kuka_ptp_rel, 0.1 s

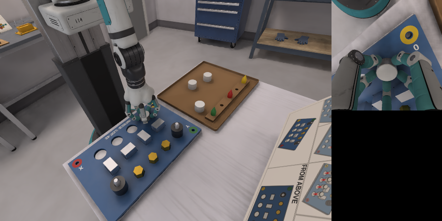R joints 10 49 117 0 14 -9, 480 -74 40, 0 0 -100, 100 -2 0, 41, tips 0 -29 146, 27 -9 146, 16 23 147, -17 23 146, -27 -9 146. Torso joints 807. Camera 874 -326 513, -51 48 -71, 74 67 -8

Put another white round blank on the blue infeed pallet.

PTP_REL {A1 -0.24, A2 -1.21, A3 0.38, A4 0.00, A5 0.84, A6 0.25}
GRIP(43.0)
